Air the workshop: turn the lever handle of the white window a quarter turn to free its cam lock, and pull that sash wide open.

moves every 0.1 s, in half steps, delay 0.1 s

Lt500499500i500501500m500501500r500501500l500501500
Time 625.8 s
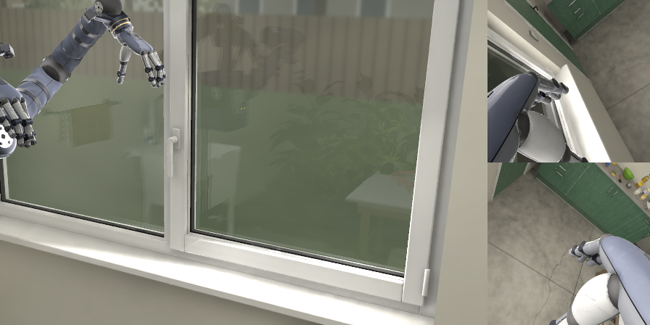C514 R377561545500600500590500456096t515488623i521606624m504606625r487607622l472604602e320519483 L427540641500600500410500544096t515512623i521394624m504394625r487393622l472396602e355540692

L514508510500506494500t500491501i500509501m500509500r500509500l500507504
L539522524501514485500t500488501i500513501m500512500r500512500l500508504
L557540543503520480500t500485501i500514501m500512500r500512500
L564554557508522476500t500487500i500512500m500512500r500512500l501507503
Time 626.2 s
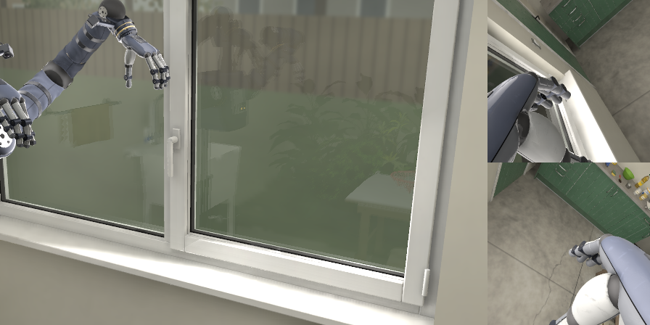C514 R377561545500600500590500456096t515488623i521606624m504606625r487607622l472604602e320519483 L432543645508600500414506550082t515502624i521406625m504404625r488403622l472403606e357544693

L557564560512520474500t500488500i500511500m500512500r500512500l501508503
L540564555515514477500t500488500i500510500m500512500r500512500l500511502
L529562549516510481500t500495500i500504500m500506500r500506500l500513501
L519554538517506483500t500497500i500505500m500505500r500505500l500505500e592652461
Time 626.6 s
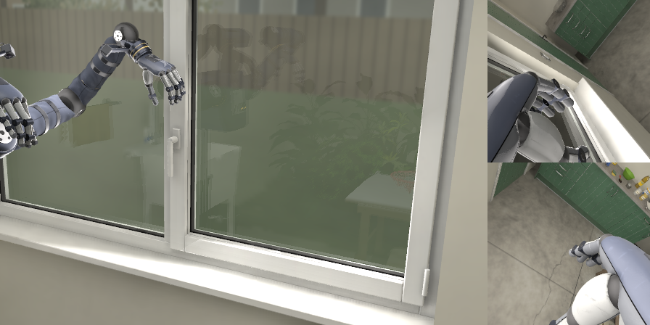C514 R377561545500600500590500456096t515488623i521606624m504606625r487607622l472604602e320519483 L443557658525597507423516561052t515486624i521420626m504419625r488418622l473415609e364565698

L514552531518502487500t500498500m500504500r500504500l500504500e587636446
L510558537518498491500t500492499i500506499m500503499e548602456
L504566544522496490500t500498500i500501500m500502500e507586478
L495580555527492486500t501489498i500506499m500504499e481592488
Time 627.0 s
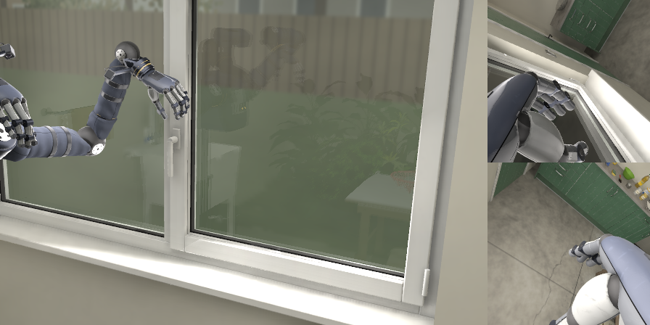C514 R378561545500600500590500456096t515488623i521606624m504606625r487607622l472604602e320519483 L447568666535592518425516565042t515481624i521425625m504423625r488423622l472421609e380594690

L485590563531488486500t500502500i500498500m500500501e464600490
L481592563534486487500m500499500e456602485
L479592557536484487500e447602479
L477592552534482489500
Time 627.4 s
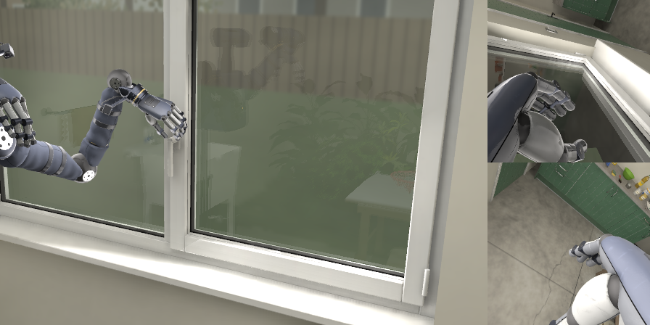C514 R377561545500600500590500456096t515488623i521606624m504606625r487607622l472604602e320519483 L445587679542582540421510561043t515481624i521424625m504424625r488423622l472421609e374615686

L472590551534480489500
L470588550533478490500
L468580544529480491500
L469566537527482492500
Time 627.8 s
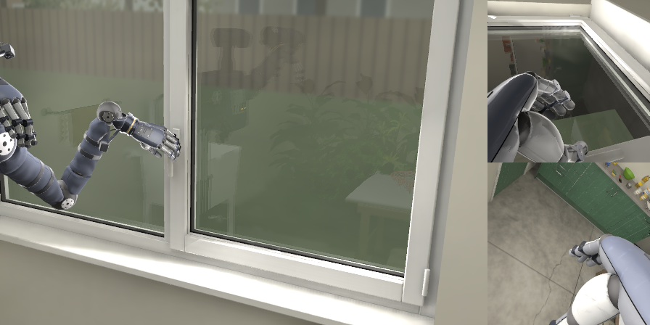C514 R377561545500600500590500456096t515488623i521606624m504606625r487607622l472604602e320519483 L439606691539566564414503550044t515483624i521423625m504423625r488423622l472421609e359635680

L479544525519488495500
L493520509
hold
L502500499
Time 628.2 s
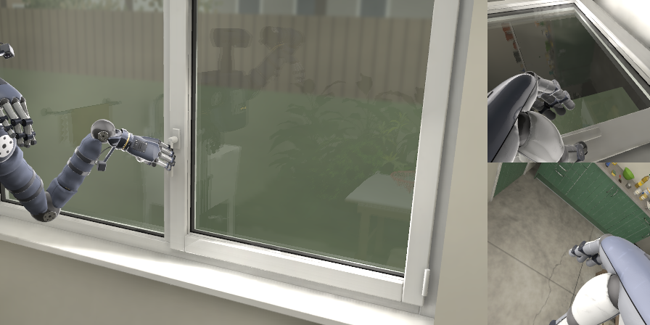C514 R377561545500600500590500456096t515488623i521606624m504606625r487607622l472604602e320519483 L435613696537557574410500544044t515483624i521423625m504423625r488423622l472421609e347644675

Lt500499500r500501500
L506506515t500495500i500504500m500504500r500505500l500505500
L519514538r500505500
L526520552i500504500m500504500r500505500l500505500
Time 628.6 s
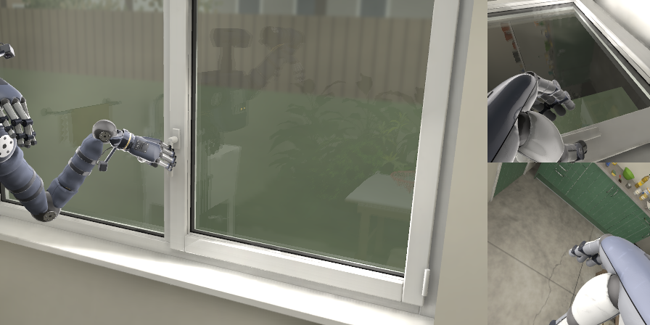C514 R377561545500600500590500456096t515488623i521606624m504606625r487607622l472604602e320519483 L436614698537557573410500544039t515480624i521425625m504425625r488426622l472424609e347644675

L527522554t500501500i500499500m500499500r500504500l500504500
L521520544t501490498i500505499m500502499r500503500l500504500
L513512529t500498500i500503500m500504500r500504500l500503500
L506504515t500498501i500503501r500504500l500504500
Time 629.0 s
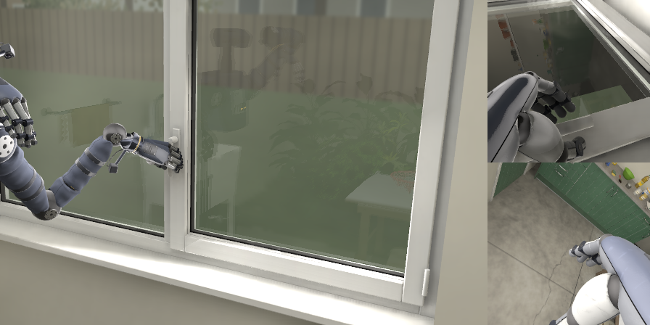C514 R377561545500600500590500456096t515488623i521606624m504606625r487607622l472604602e320519483 L441618708536558573410500544030t516474623i521429625m504428624r488431622l472429609e348643676

L501500504t499500501i500503501m500503501
Lt500497500i500504500m500504500
Lt500496499m500501500r500503500l500503500
Lt501485496i500508498m500504499r500503500l500504500
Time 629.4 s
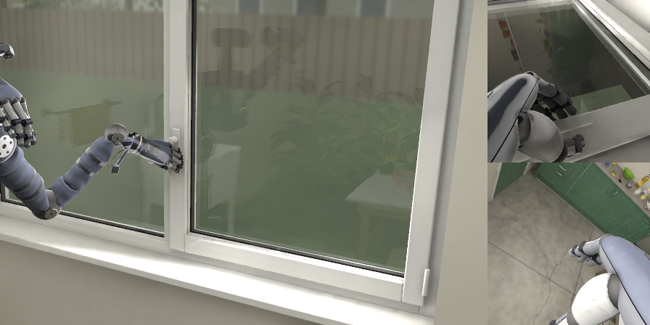C514 R377561545500600500590500456096t515488623i521606624m504606625r487607622l472604602e320519483 L442619710537557573410500544025t515473624i521433625m504433625r488434622l472432609e348643676

Lt500498500i500504500m500504500r500504500l500504500
Lt499500501i500503500m500509500r500505500l500506500
L499500498t499507502i500502501m500504501r500505500
Lt500505501i500504500m500505500r500503500
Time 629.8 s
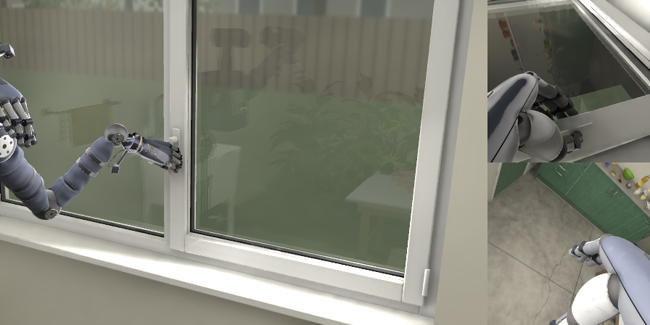C514 R377561545500600500590500456096t515488623i521606624m504606625r487607622l472604602e320519483 L442619710537557573410500544015t515469624i521438625m504439625r488440622l472439609e348643676

Lt500499500i500503500m500501500
Lt502480494i500508497m500505498
Lt504466486i499515493m500508496r500503500l500503500
Lt505462480i499520490m500510495
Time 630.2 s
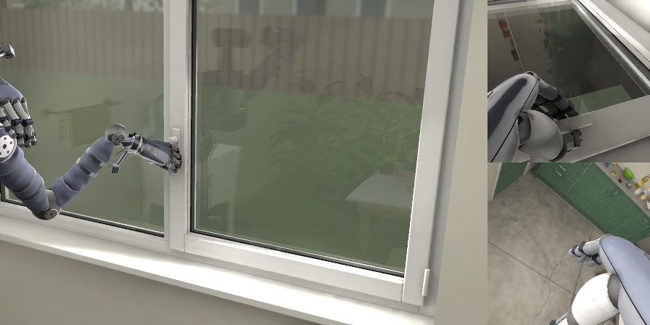C514 R377561545500600500590500456096t515488623i521606624m504606625r487607622l472604602e320519483 L442619710536557574410500544007t515465623i521442625m504444624r488442622l472440609e348643676

Lt505468483
L505498485496500495500t505474486i498521490m501504498r500502500l501502500
L514496475492500486500t505478489m501504499r500503500
L526494467489502476500t505478489i496518492r500503500l500502500
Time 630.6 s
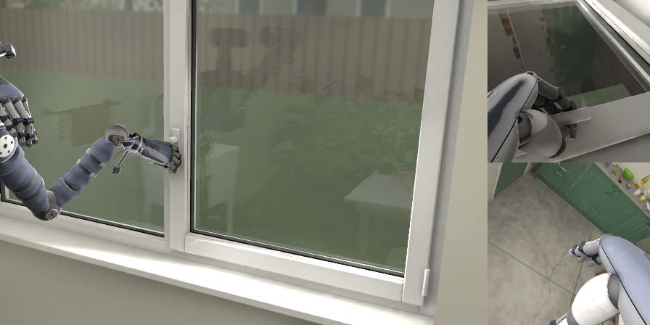C514 R377561546500600500590500456096t515488623i521606624m504606625r487607622l472604602e320519483 L442619712537557573410504543000t514456620i523447623m505450621r488446621l472444609e348643676

L540488459484502470500t505480491i497512495m500502500r500501500
L553482454483502466500t504481492i498505498m500500501l500502499
L564478448482502464500t504482494i499498501m500497502
L569474446484502463500t504479494i500494503l500501500e534520449
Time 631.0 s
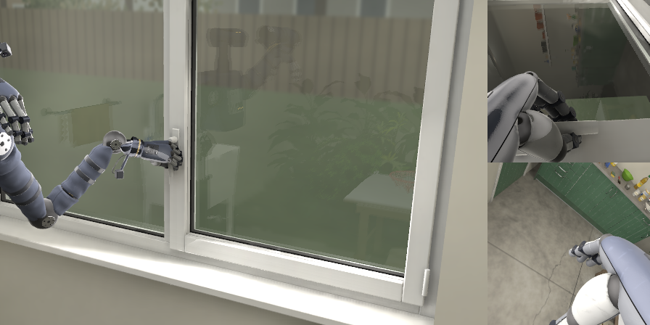C514 R375560547501600499590499456096t515488623i521606624m504606625r487607622l472604602e320519483 L446617709550556567413528541002t513471624i520456620m505451622r488448621l473446609e349648669

L566468449484502463500t504476494m499497501e536516448
L557464457484502463500t504468491i500499500m500499500e534514453
L546462463484500463500t506458487i500505498m500502499
L539460466481500462500t507450481i499509495m500505497
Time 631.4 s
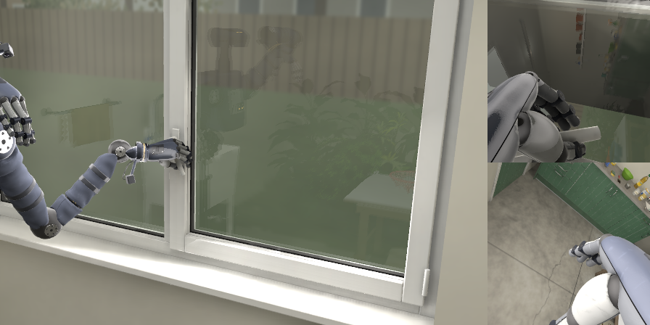C514 R376561546500600500590500456096t515488623i521606624m504606625r487607622l472604602e320519483 L455613704564549560425554537016t512481625i521451622m504448623r488448621l472446609e353652660

L535454468481500462500t508446477i499510495m500505497
L533450468483500461500t508449477m500504498
L528444468486500463500
L522440468484500463500t507460481i501505497
